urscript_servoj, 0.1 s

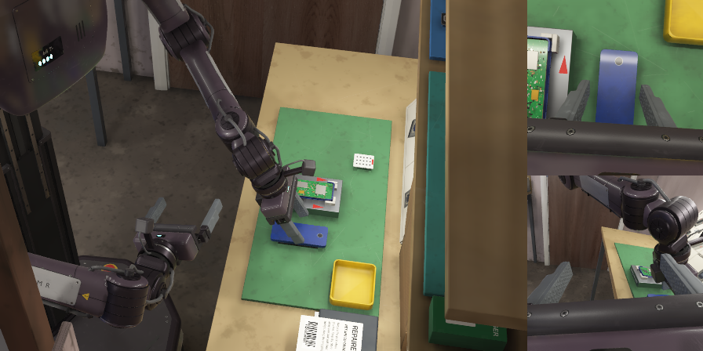R joints 26 28 -43 76 -75 34 162, 382 25 175, -28 96 -7, 90 29 32, 110. L joints 7 25 -33 95 3 -73 -121, 524 206 44, 43 21 -88, 44 -90 0, 62. Torso joints 886. Base. Camera 1054 -736 1369, -37 56 -74, 82 58 3
servoj([0.4505, 0.4836, -0.7423, 1.3317, -1.3050, 0.5999, 2.8267]) # right
rq_move(0) # right
servoj([0.1198, 0.4296, -0.5730, 1.6533, 0.0542, -1.2702, -2.1051]) # left
rq_move(112) # left
set_torso([0.886])
set_base([0.000, 0.000, 0.0000])

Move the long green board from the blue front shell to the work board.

servoj([0.4491, 0.4842, -0.7414, 1.3345, -1.3043, 0.5987, 2.8279]) # right
servoj([0.0321, 0.4529, -0.4445, 1.7806, -0.0145, -1.3173, -2.1287]) # left
rq_move(140) # left
set_base([0.000, 0.000, -0.0004])
